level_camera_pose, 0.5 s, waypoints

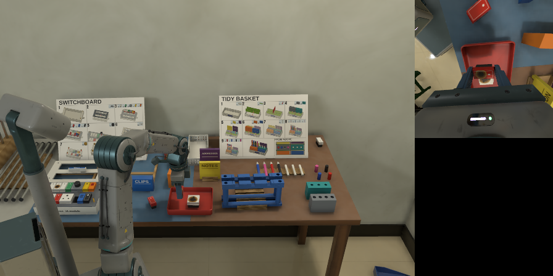R -132 985 1156, 1 100 0, 3 0 100, 49. Base. Camera 1064, -1 54 84, 100 2 0
R467746539501600500503500600049 B500500500

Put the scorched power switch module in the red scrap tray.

R468758539500600500503500600039 B500500499
